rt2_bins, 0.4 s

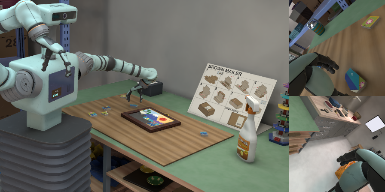R 362 -391 536, 0 0 -100, 100 0 0, 81, tips 13 -10 103, 18 89 104, 3 90 105. L 97 715 58, 0 -1 -100, 96 28 0, 61, tips 12 -2 104, 18 -76 105, 3 -76 105. Base. Camera 1137 -1366 874, -40 86 -32, 90 44 5

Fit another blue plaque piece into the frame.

0 128 128 128 128 128 128 0 128 128 128 128 128 128 128 128 128 120 136 121 128 128 135 61 128 128 128 128 128 128 128 128 128 128 128 128
